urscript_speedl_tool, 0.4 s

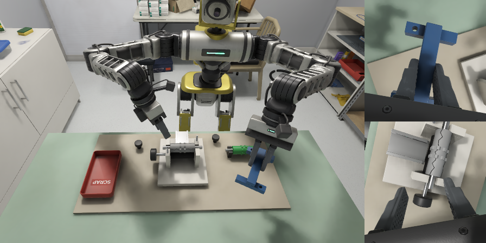R -56 499 460, 35 93 -7, 47 -24 -85, 52. L 211 471 315, -19 90 -38, -88 1 48, 21. Camera 1498, 1 71 71, 100 -2 0

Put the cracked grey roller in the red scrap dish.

speedl(in_tool([0.035, 0.050, 0.046, -0.13, 0.23, 0.99]), a=5) # right
rq_move(134) # right
speedl(in_tool([0.019, -0.147, 0.003, 0.28, 0.17, -0.61]), a=5) # left
rq_move(255) # left
